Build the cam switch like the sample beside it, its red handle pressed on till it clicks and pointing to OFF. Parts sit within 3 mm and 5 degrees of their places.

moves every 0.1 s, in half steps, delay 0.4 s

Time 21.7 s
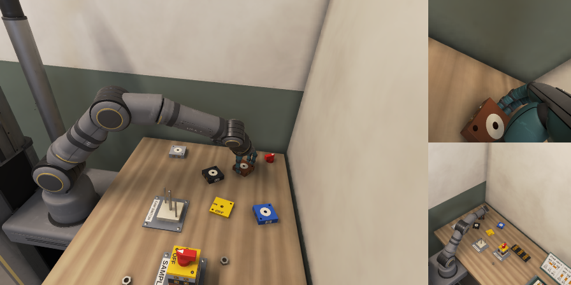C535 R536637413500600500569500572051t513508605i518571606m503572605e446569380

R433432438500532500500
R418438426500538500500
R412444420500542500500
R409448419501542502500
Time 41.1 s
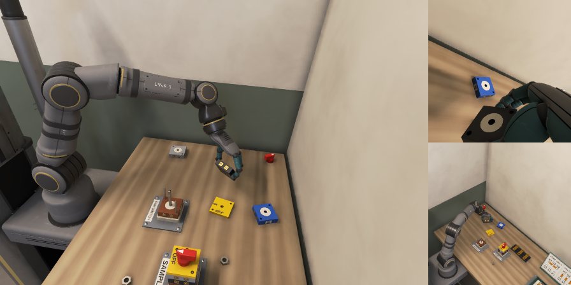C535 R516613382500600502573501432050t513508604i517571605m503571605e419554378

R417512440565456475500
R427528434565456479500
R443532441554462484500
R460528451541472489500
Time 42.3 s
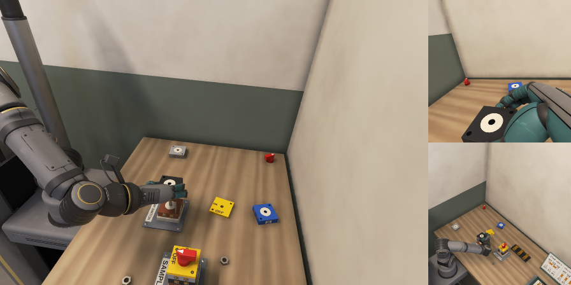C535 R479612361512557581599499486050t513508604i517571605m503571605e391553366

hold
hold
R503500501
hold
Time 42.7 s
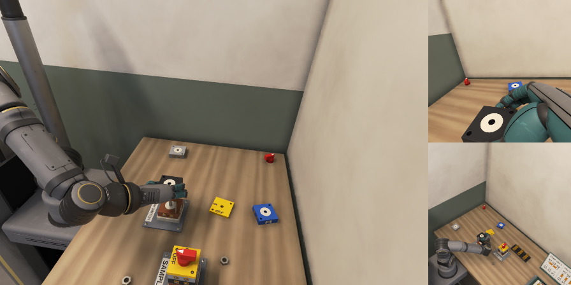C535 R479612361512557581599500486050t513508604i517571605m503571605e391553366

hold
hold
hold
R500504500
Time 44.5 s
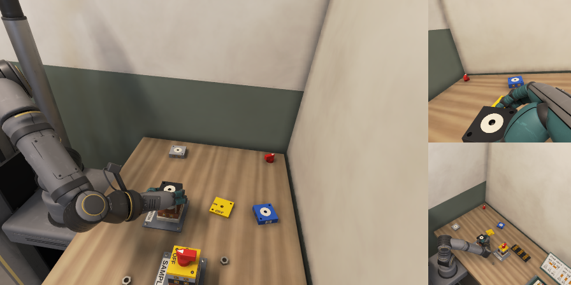C535 R479618362511556582599501486050t512508604i517571605m503571605e397552367

R502514499
R502514499
R500514500
R500514500t503529495i500482498
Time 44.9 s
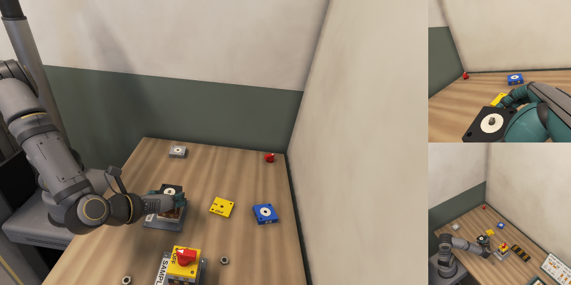C535 R479621362511556582599501486050t512508604i517571605m503571605e400552368

R500514500
R502512499e537502518
R502512499e540504521
R502512499e540504521
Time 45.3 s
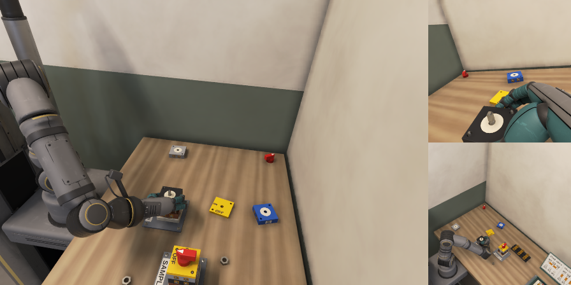C535 R479623362511556582599501486050t512508604i517571605m503571605e405552371

R502514499e535506519
R500514500e531506514
R502514499e530506512
R500512500e525504510
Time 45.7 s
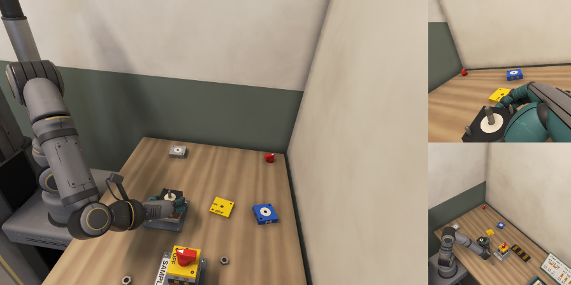C535 R479625362511556582599501486050t512508605i518571605m503571605e411552374

hold
hold
hold
Rt502518498i500489499m500494499
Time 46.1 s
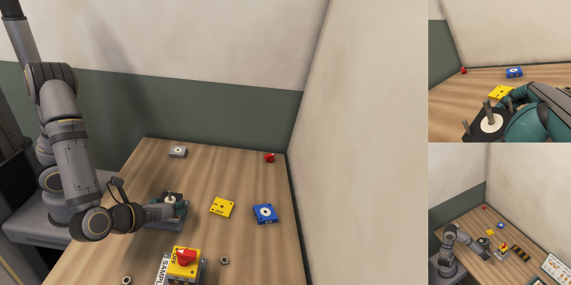C535 R479628362511556582599501486050t512508605i518571605m503571605e417553376

Rt500503500i500498500m500499500
R500498500t500499500i500501500m500501500
R502496499t500499500i500501500m500501500
R503484501t500499500i500502500m500502500
R501468502t500498500i500502500m500503500
R500448500t500492499i500507500m500507500e365490432
R499434498t501487499i500512500m500512500e352502426
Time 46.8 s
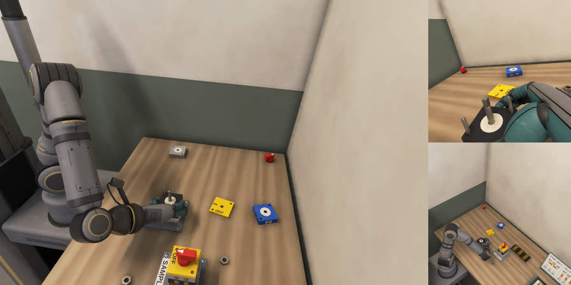C535 R479628362511556582599501486053t512507605i518572605m504572605e419554377

R501428508493492498500t501490500i500509500m500508500
R502436540483474500500t501495500i500503500
R504458571470454499500
R503490597463438497500t500501500
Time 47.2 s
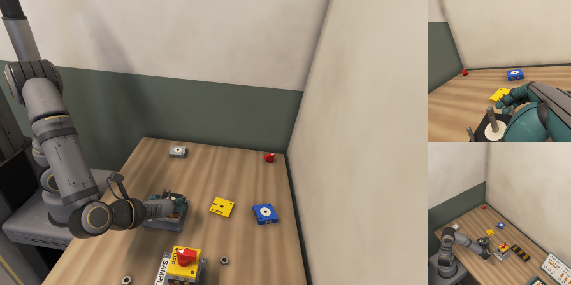C535 R479624362511556582599501486060t512504605i518575606m503576605e407552371

R502514611459428492500
R500526618459424488500
R498530618459424483500
R498530617462426478500
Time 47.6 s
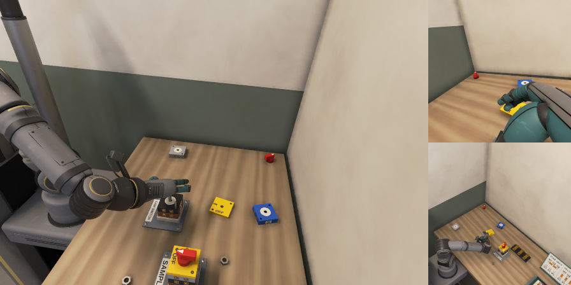C535 R479613368500563578600500500077t513494604i518584606m503584605e391553365

R496530617465426475500
R494528618467426470500
R494528618470426467500
R491526617476426464500
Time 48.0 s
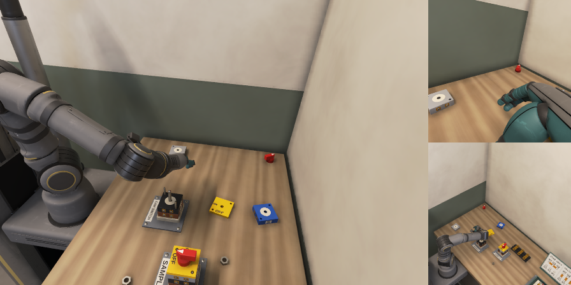C535 R478616385477579556592500538077t513495604i518583606m503584605e397552367

R490524613481428462500
R490520607488432462500
R491514593491440465500
R493510571496454472500
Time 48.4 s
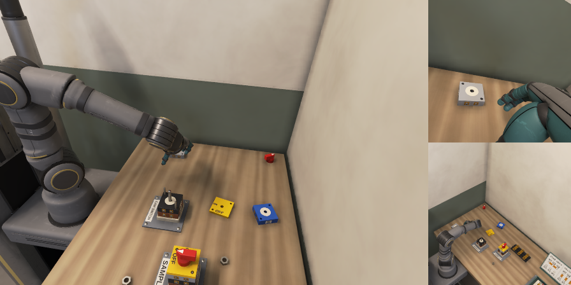C535 R477623408473594520561500580077t513495604i518583606m503584605e403552372

R496506546497468482500
R498502522
R500500506501494497500
hold
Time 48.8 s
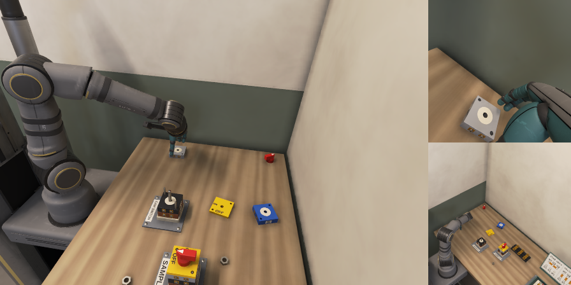C535 R476627427492600502521500598077t513495604i518583606m503584605e408552378

hold
hold
hold
hold
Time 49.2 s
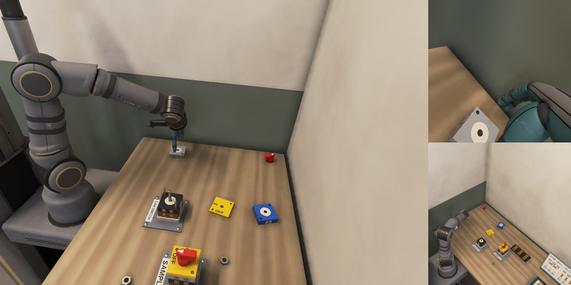C535 R476628433500600499507501600077t513495604i518583606m503584605e409552380

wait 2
R501518497
R503536497
R503548497
R503548497
R501532497
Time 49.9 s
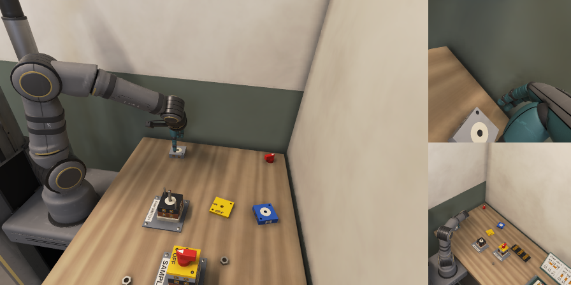C535 R476628433500600500507500600077t513495604i518583606m503584605e409552380

R501516497
hold
hold
hold
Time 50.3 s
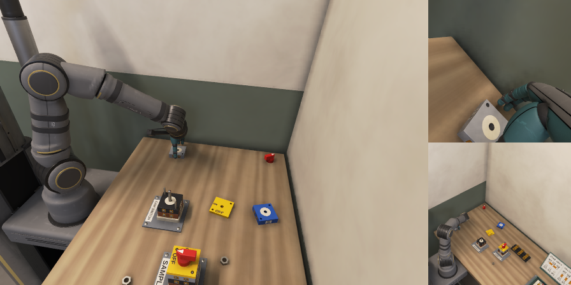C535 R476636433500600500507500600077t513495604i518583606m503584605e412552383

R499498498t500506500i500496499m500494500
R497498499t500512500i500490499m500489500
Rt500512500i500490499m500488500
Rt500511500i500489500m500488500
Rt500512500i500487500m500488500
Rt500505500i500497500m500499500
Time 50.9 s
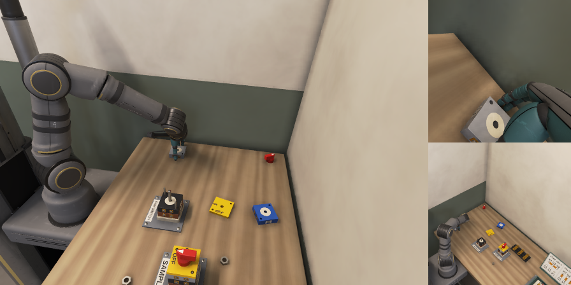C535 R476637432500600500507500600074t513496605i518582606m503583605e412552384

Rt501517498i499492499m500498499
Rt501528496i499487499m500495499
Rt502530494i499483498m500492498
R501496497t502529494i500480497m500489498
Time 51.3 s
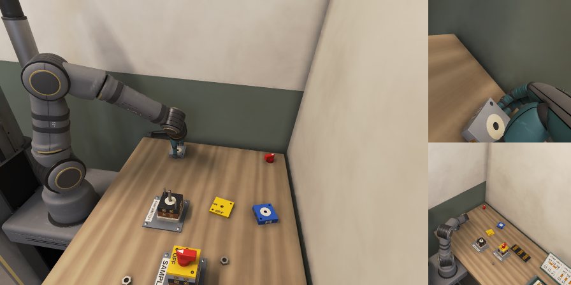C535 R476637433500600500507500600052t513506605i518570605m503570606e412552384

R501482497
R501464491
R502446467
R505436434499502498500
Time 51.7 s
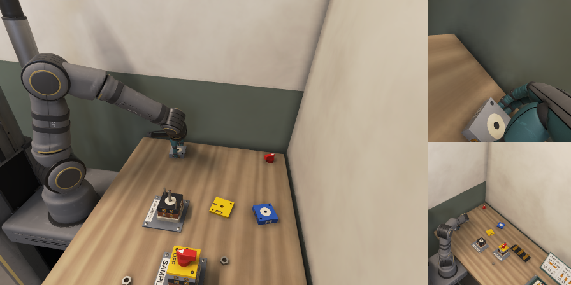C535 R476637432500600500507500600051t513508604i518571605m503572605e412552384

R505438402
R506442382500504500500
R507448373e471502458
R506450371499504503500
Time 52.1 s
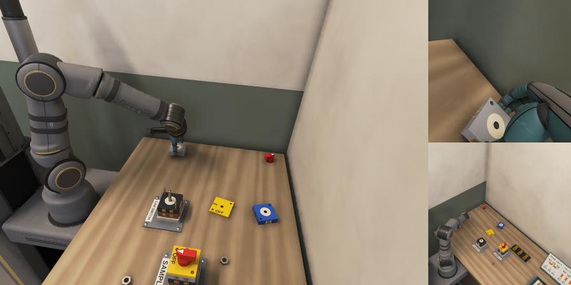C535 R476633432500600500507500600050t513508605i518571605m503571605e410552381

R506450371
R508452370498504501500
R507456369
R507466369500504500500
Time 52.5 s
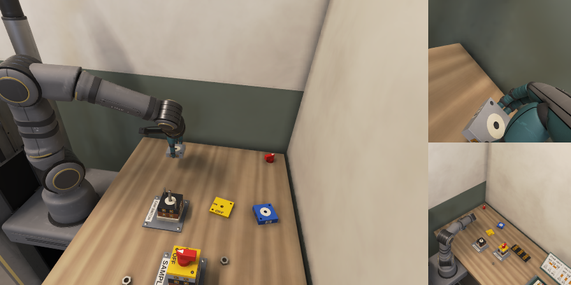C535 R477621412501600500509500600050t513508604i518571605m503571605e403552373

R508480370
R506496378
R507504401498502501500
R505506429
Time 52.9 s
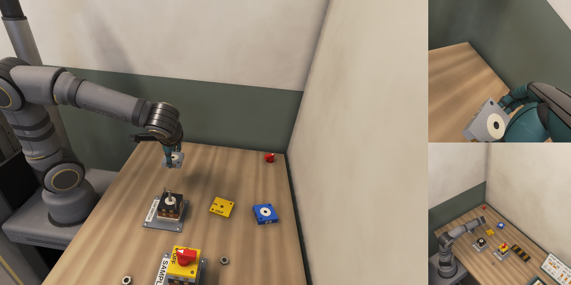C535 R478613389500600500511500599050t513508604i518571605m503571605e401552370

R504504460
hold
hold
hold
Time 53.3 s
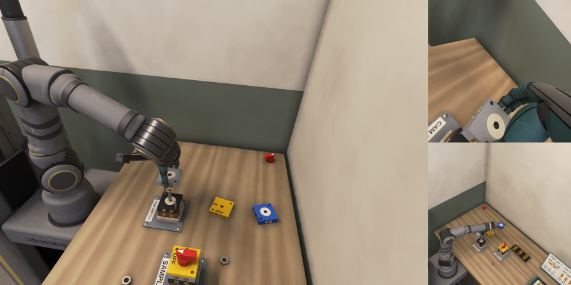C535 R479610369500600501513499599050t513508604i518571605m503571605e409552374

hold
hold
R500500500
R501500502
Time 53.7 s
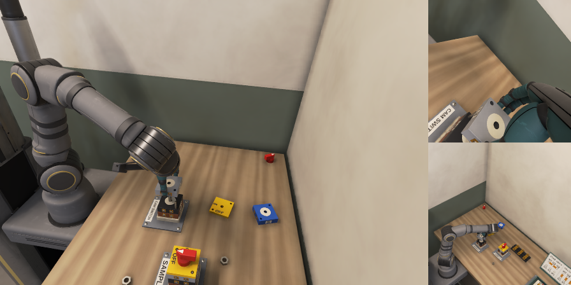C535 R479611362500600500513500599050t513508604i518571605m503571605e413552376

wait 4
R499504498
R499508498
R499512496503502501500
R501512497
R501514497
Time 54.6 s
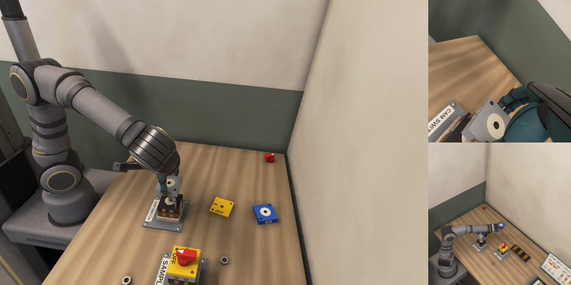C535 R479611363500600500513500599050t513508604i518571605m503571605e412552376

R502514499
R500514500
R500512500
R500512500
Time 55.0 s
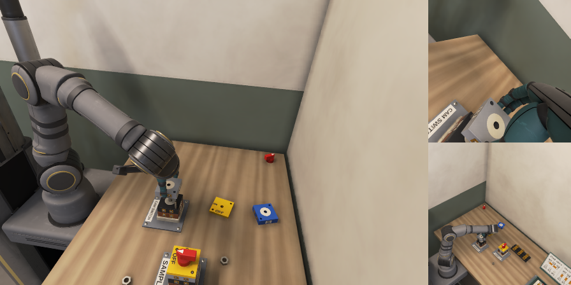C535 R479613363500600501514499599050t513508604i518571605m503571605e413552376

R502512499
R501514497
R499514498
R500514500
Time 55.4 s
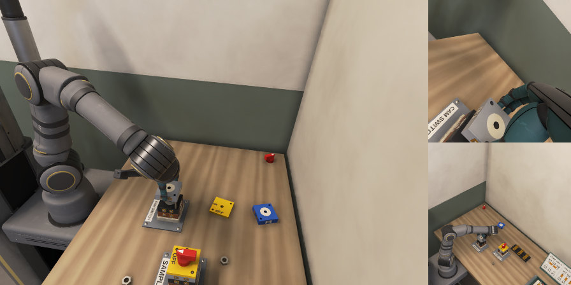C535 R479616363500600501514499599050t513508604i518571605m503571605e414553376

R500512500
R502512499
R502512499
R500514500
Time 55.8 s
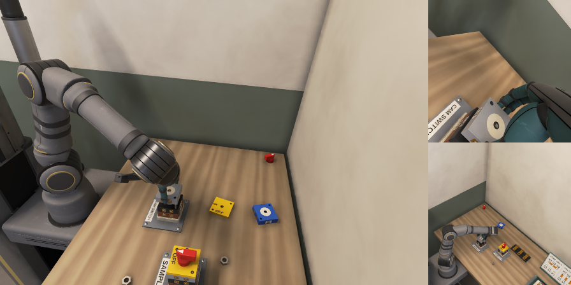C535 R479618363500600501514499599050t513508604i518571605m503571605e415553377

R500514500
R499512498
R501510497
hold
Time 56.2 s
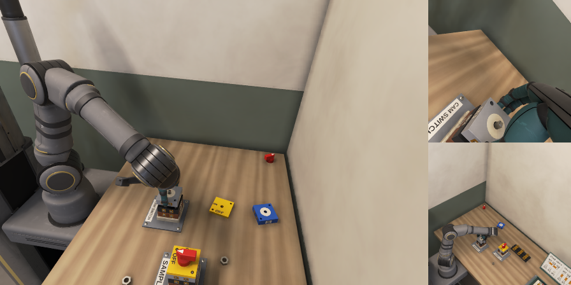C535 R479621363500600501514499599050t513508604i518571605m503571605e416553377

R500502500
hold
hold
Rt502522497i499485499m501492499
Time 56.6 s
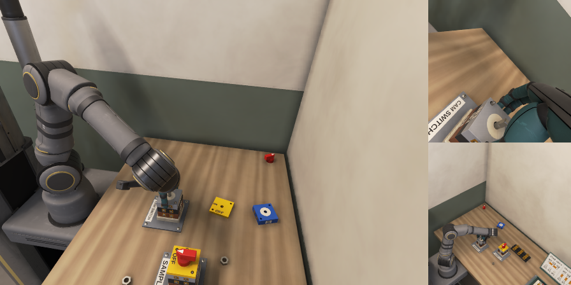C535 R479623362500600501514499599050t513508604i518571605m503571605e417553378

R502500499t501508500i500495500m500497500
Rt500499500i500501500m500501500
R502496499t500499500i500501500
R499482498t500499500i500502500m500502500
R502464499t500498500i500502500m500503500
R516442502500502500500t500494500i500506500m500506500
R534436506500506500500t500490500i500510500m500510500e516504513
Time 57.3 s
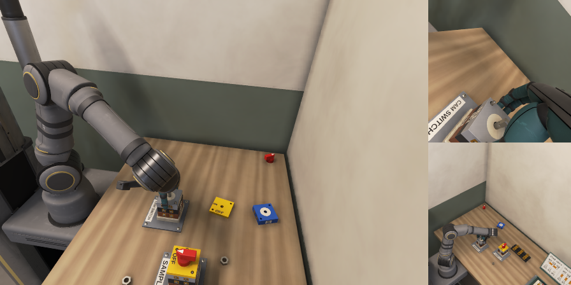C535 R479623363500600501514499599053t513507605i518571605m503572605e417553378

R567468513500512500500t500490500i500510500m500510500e556516530
R594512517500516500500t500494500i500505500m500505500
R613546521500518500500
R619558519499520498500
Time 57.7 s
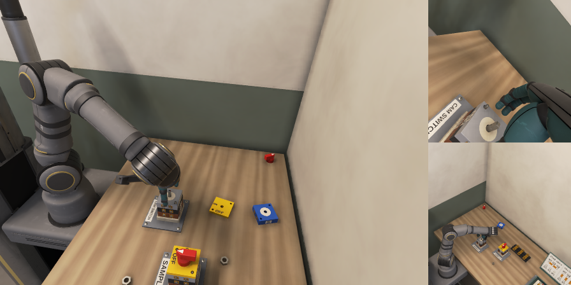C535 R480618363500600501514499599059t513504605i518575605m503575605e415553377

R614560518499520498500t500501500
R603558518499520498500
R576550514499516498500
R548540507499512498500
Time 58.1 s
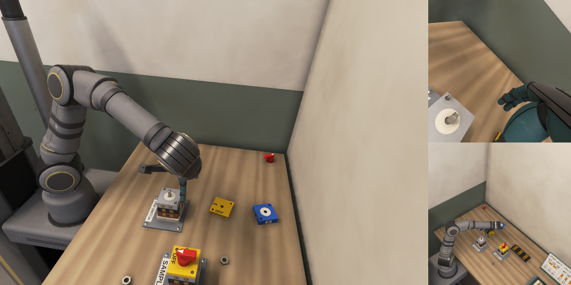C535 R494616366499600500523500597077t512494605i518584605m503584605e428557383

R522524502
hold
R502502499
hold
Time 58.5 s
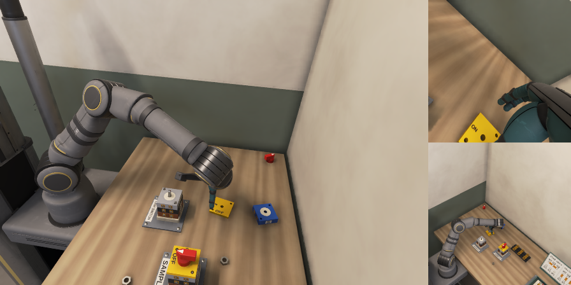C535 R512626369499600500533500594076t513495605i518584605m503584605e442566385

hold
R501516497e507506506
R501532497e511512506
R501546497e516514507
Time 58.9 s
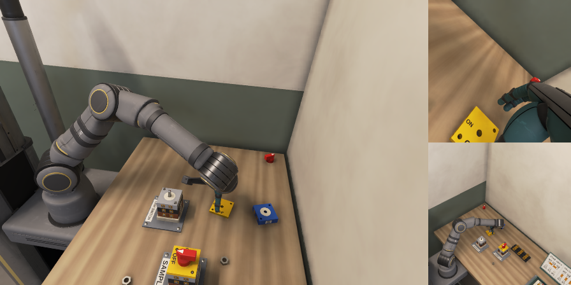C535 R515630369500600500536500593076t513495605i518584605m503584605e444568385

R501546497
R501530497
hold
hold
R500502500
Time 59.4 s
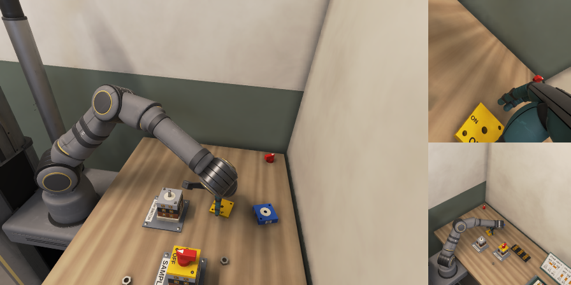C535 R515634369500600500536500593076t513495605i518584605m503584605e446569386

hold
Rt500502500i500497500m500498500
R497500499t500508500i500492500m500492500
Rt500511500i500488500m500488500
R497500499t500511500i500489500m500488500
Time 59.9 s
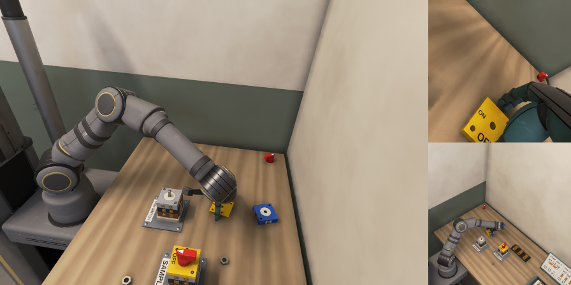C535 R516638369500600500536500593076t513495605i518584605m503584605e447570386

Rt500510500i500489500m500488500
Rt500498500i500501500m500488500
Rt500503500i499499500m500499500
Rt500513500i499494500m500499500
Rt501523498i499488499m500498499
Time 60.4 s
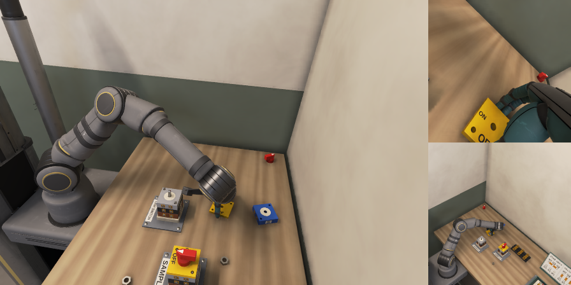C535 R515638369500600500536500593056t513505605i518572606m503573605e447570386

R500500500t501523498i500487499m500496499
R500498500t501522497m500494499
R500484500i500486498m500493499
R497466499500504500500
R483442496500520500500
R467426493500542500500
